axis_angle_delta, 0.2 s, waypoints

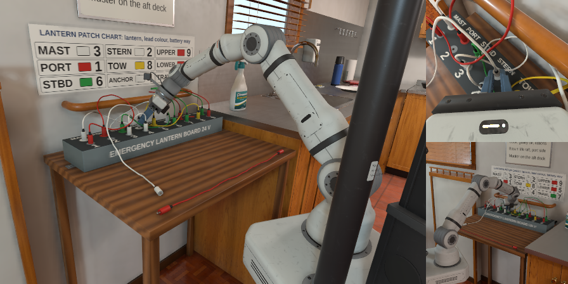R 669 397 97, 11 63 -77, 99 -17 0, 13. Base. Camera -376 521 392, 87 -35 -33, -35 -93 6

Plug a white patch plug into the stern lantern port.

position: 0.0 0.0 -1.4; rotation: -0.73 0.42 -0.54 0.6; gripper: 0.6
base: 0.0 0.0 0.0
